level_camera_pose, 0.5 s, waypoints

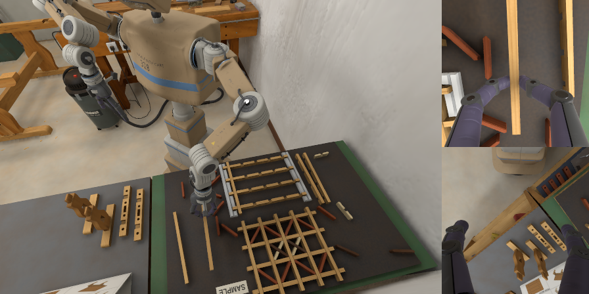R -460 543 614, 0 100 0, 84 0 -54, 126, tips 0 -74 146, 0 74 147. L -96 784 268, -6 97 -24, -98 -11 -19, 5, tips 0 10 145, 0 -12 146. Base. Camera 881, -3 79 61, 100 4 0
R385636404500600500584500446126t500500500i500500500 L476696317494597476402489481005t500500500i500500500 B500500500

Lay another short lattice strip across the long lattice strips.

L505696354500597478402496481000t500474484i500541472
